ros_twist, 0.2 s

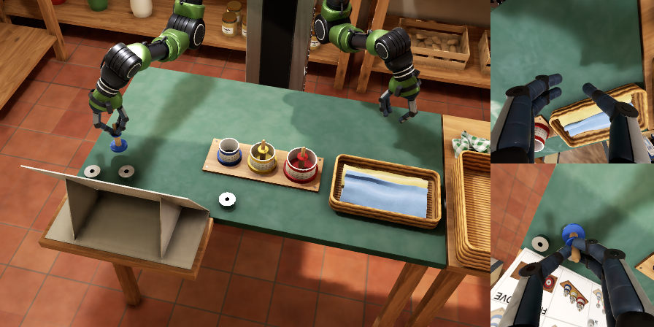R 613 -371 132, 0 0 -100, -63 78 0, 0, tips 0 -8 146, 12 9 146, -12 9 146. L 347 439 127, 0 0 -100, 50 86 0, 31, tips 0 25 145, 12 -23 146, -12 -23 147. Base. Camera 1524 223 1187, -63 -13 -76, -22 97 1

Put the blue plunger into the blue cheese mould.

right_twist: {linear: {x: -0.022, y: 0.105, z: 0.031}, angular: {x: 0.00, y: 0.02, z: 0.18}}
right_gripper: {position: 0.000}
right_thumb: {thumb_x: 0.000, thumb_y: 0.000, thumb_z: 0.000}
right_index: {index_x: 0.000, index_y: 0.000, index_z: 0.000}
right_middle: {middle_x: 0.000, middle_y: 0.000, middle_z: 0.000}
left_twist: {linear: {x: 0.000, y: 0.000, z: 0.000}, angular: {x: 0.00, y: 0.00, z: 0.00}}
left_gripper: {position: 0.031}
left_thumb: {thumb_x: 0.000, thumb_y: 0.000, thumb_z: 0.000}
left_index: {index_x: 0.000, index_y: 0.000, index_z: 0.000}
left_middle: {middle_x: 0.000, middle_y: 0.000, middle_z: 0.000}
cmd_vel: {linear: {x: 0.000, y: 0.000}, angular: {z: 0.00}}
